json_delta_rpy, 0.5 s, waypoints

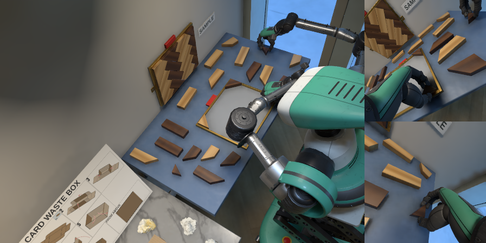R 563 -514 825, 0 -1 -100, 99 -14 0, 29, tips 15 25 125, 24 68 126, 7 68 126, -10 40 66, -22 39 60. L 385 -222 830, 1 0 -100, -100 -3 -1, 19, tips 15 -30 124, 24 -64 125, 6 -64 125, -10 -43 56, -22 -42 51. Base. Camera 62 665 1990, 43 -41 -81, -81 -57 -14

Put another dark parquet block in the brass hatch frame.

{"right": {"position": {"x": 0.4, "y": 0.8, "z": -0.5}, "grip": 0.09, "thumb": {"thumb_x": 1.6, "thumb_y": 15.2, "thumb_z": -4.2}, "index": {"index_x": -1.7, "index_y": -8.5, "index_z": -2.4}, "middle": {"middle_x": -0.2, "middle_y": -6.7, "middle_z": -2.8}, "ring": {"ring_x": 0.0, "ring_y": 0.3, "ring_z": -3.8}, "little": {"little_x": 1.1, "little_y": 1.2, "little_z": -3.3}}, "left": {"position": {"x": -3.9, "y": 1.0, "z": 9.5}, "rotation": {"roll": -0.2, "pitch": 0.1, "yaw": -0.3}, "grip": 0.40, "thumb": {"thumb_x": -0.1, "thumb_y": 10.5, "thumb_z": -0.1}, "index": {"index_x": -0.7, "index_y": -12.8, "index_z": -0.3}, "middle": {"middle_x": 0.4, "middle_y": -12.4, "middle_z": -0.3}, "ring": {"ring_x": 0.0, "ring_y": 0.5, "ring_z": 3.5}, "little": {"little_x": 0.0, "little_y": 1.0, "little_z": 3.0}}, "base": {"forward": 0.0, "left": -0.1, "turn_left": 0.0}}
